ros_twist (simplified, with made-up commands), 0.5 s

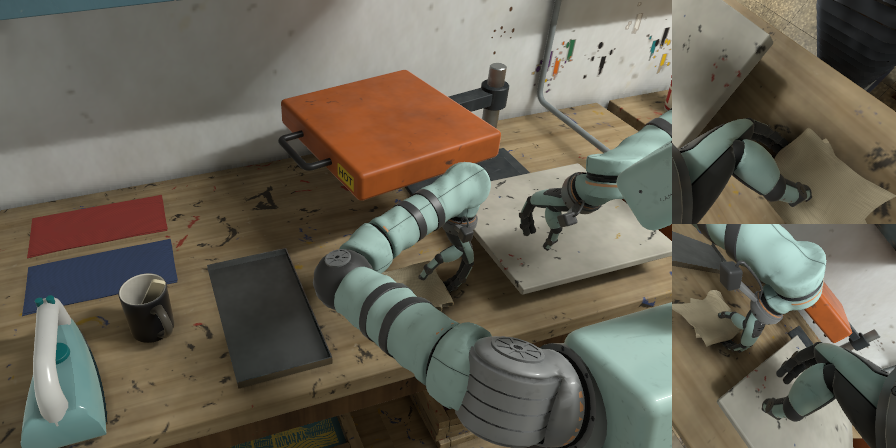R 417 -31 153, 0 -1 -100, 98 17 0, 32, tips 13 17 105, 18 61 105, 3 62 105. L 486 115 34, 0 65 -76, 0 76 65, 56, tips 13 -5 105, 18 -74 105, 3 -74 105. Camera -271 556 832, 75 -24 -61, -32 -95 -1

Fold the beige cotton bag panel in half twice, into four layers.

right_twist: {linear: {x: 0.000, y: 0.000, z: 0.000}, angular: {x: 0.00, y: 0.00, z: 0.00}}
right_gripper: {position: 0.032}
right_thumb: {thumb_x: 0.000, thumb_y: 0.000, thumb_z: 0.000}
right_index: {index_x: 0.000, index_y: 0.000, index_z: 0.000}
right_middle: {middle_x: 0.000, middle_y: 0.000, middle_z: 0.000}
left_twist: {linear: {x: 0.000, y: 0.023, z: -0.001}, angular: {x: 0.00, y: 0.00, z: 0.00}}
left_gripper: {position: 0.056}
left_thumb: {thumb_x: 0.000, thumb_y: 0.000, thumb_z: 0.000}
left_index: {index_x: 0.000, index_y: 0.000, index_z: 0.000}
left_middle: {middle_x: 0.000, middle_y: 0.000, middle_z: 0.000}
